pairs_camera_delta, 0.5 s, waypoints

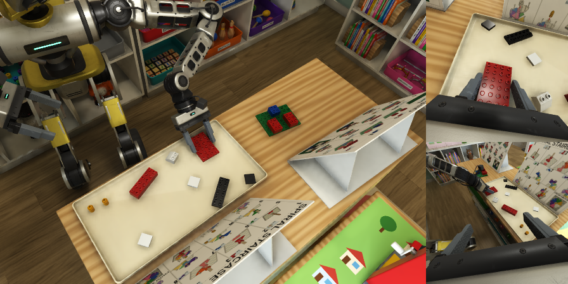R -401 -58 814, 79 29 53, 20 71 -68, 110. L -33 5 1047, 37 88 29, -82 46 -34, 63. Camera 902, 4 -55 -83

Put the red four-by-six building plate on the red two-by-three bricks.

L: position x=+7 y=-22 z=-29 rotation rx=+0.1 ry=-2.3 rz=-3.7 grip=-10
